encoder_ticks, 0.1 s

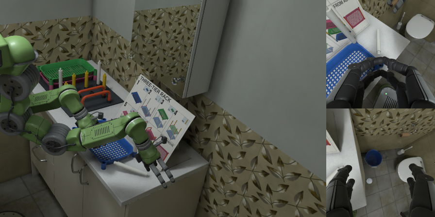R joints 55 -9 64 66 35 -110 91, 391 -641 141, 28 -41 -87, -40 -87 28, 126, tips 18 -74 147, 18 74 147, -18 74 147, -18 -74 147. L joints -64 5 46 66 150 97 -119, 352 -347 133, 27 -53 -80, -89 -45 -1, 0, tips 19 8 142, 18 -1 140, -18 -4 145, -18 5 145. Torso joints 746. Base. Camera -521 -1215 1142, 70 47 -54, 62 -77 14
2672,1941,2773,2800,2447,800,3087,126,18,-74,147,18,74,147,-18,74,147,-18,-74,147,1323,2108,2570,2804,3755,3152,690,0,19,8,142,18,-1,140,-18,-4,145,-18,5,145,746,0,0,2048

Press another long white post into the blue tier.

2672,1938,2774,2803,2448,799,3087,126,18,-74,147,18,74,147,-18,74,147,-18,-74,147,1323,2105,2572,2805,3753,3155,689,5,19,13,146,18,-8,147,-18,-4,146,-18,4,146,747,0,0,2048
